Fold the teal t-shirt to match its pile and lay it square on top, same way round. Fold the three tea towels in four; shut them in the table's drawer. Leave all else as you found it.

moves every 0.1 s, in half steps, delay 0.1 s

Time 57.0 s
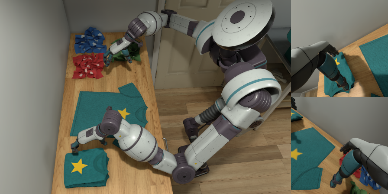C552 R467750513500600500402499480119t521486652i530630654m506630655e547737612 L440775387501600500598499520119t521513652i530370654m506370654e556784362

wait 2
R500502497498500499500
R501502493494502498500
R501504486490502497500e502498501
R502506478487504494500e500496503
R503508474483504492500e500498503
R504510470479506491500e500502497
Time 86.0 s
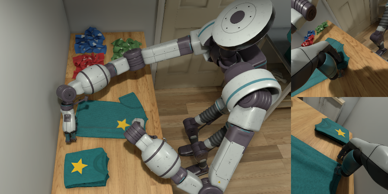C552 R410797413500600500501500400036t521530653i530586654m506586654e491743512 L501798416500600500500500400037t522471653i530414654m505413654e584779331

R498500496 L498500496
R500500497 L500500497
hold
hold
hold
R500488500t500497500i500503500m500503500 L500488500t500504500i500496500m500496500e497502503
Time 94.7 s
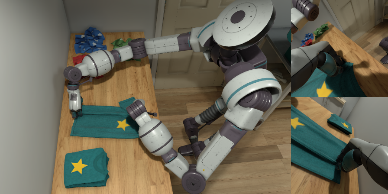C552 R411798449500600500500500400000t521544654i530564655m506563655e496747541 L502800451500600500500500400004t521457653i530432655m506432655e570787351

Rt505540483i499478489m501490494 L500508497t500495500i500506499m500506500
Lt501497499i500504499m500502499
Lt502484495i499512496m501505497
Lt504471489i499521491m501510494
Ri500476489 Lt505462484i498527488m501514493
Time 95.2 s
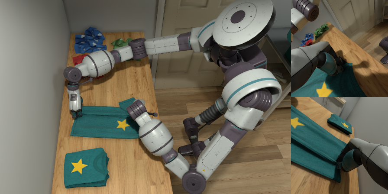C552 R411798449500600500500500400000t521546654i529564655m505561654e496747541 L502800451500600500500500400000t521456654i530436655m505435655e571787351

hold
hold
Rt505538483 Lt506462483
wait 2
R500500497i499475488 L498500496
R498490496 L497490495
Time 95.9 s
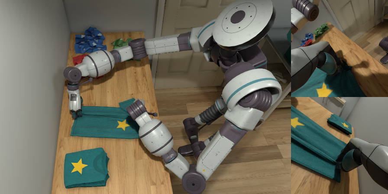C552 R411798448500600500500500400000t521546654i529564655m505561654e496747541 L502800450500600500500500400000t519455654i531439655m504438654e571787351

R499482494 L498482493
R501474493 L499476494
R501470486 L503470487
R499462476 L502462476
R499460469 L499458469
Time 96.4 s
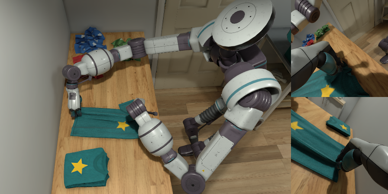C552 R411793447500600500500500400000t521547654i530564655m505560654e495745540 L502795449500600500500500400000t518455653i531440654m504438654e569786349

R499458466 L499458466
R501460467 L499460469
R499460469 L501460467
R499460469 L501460470
R499458466 L499458469
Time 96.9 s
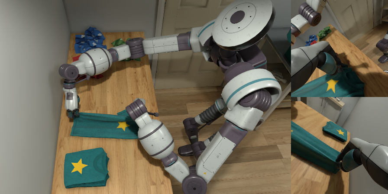C552 R411782438500600500500500400000t521547654i530564655m505560654e493741535 L502784440500600500500500400000t518455653i531440654m504438654e568781344

R501460467e486474479 L501458467
R501460467 L501460467
R499464469 L501466467
R501476467 L499476469
R498480468 L501482467
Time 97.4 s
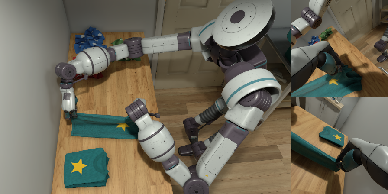C552 R411772430500600500501500400000t521547654i530564655m505560654e490735529 L502774431500600500500500400000t518455653i531440654m504438654e567775339

R499482466 L499482466
R499482466 L501482467
R501482467 L501482467
R500482464 L501482467
R499482466 L501482467
